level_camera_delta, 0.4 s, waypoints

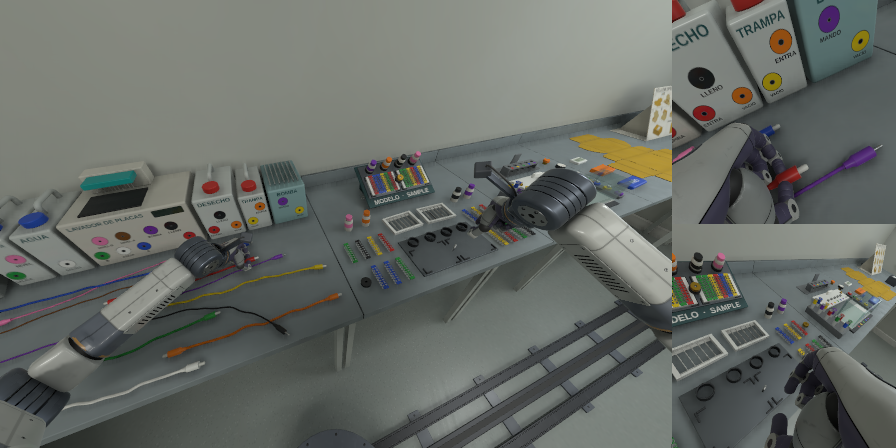R 340 385 396, -21 96 19, 67 0 74, 13, tips 18 27 107, 18 67 107, 6 44 74, -10 40 66, -22 39 60. L -275 575 438, 27 96 10, 36 0 -93, 1, tips 18 -36 106, 18 -58 108, 6 -44 69, -10 -40 62, -21 -40 56. Base. Head 0 43. Camera 580, 0 68 73, 100 0 0

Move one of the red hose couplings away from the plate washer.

R500500500500500500500t500500500i500500501m500500500r499500500l501500500 L561488541500500500500t504472478i507529475m500500495r500499495l500499497 B500500500
